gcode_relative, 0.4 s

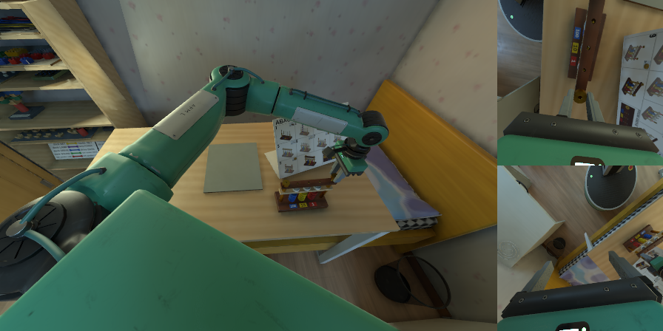R 375 -419 463, 0 0 -100, 0 100 0, 110. L 568 -88 182, 0 1 -100, 85 53 0, 24. Base. Head 27 51. Camera 123 31 664, 56 29 -78, 45 -89 0

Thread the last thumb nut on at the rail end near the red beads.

T1 G91 G1 X0.2 Y0.3 Z0.1
T2 G91 G1 X-0.3 Y-2.4 Z-3.1 A0.0 B0.0 C0.0 S0.1
